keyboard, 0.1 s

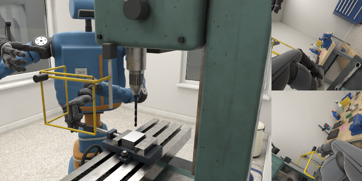R -346 83 760, 98 12 -13, -14 14 -98, 96, tips 17 -13 122, 29 106 124, 6 107 125, -18 107 121. L -222 351 753, 16 80 -58, 48 45 75, 0, tips 16 -39 122, 24 -48 124, 6 -45 63, -14 -43 57. Camera 1356, 0 26 96, 100 -1 0

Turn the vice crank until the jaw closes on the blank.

L> d2 f16 w2 index 0 -1 1
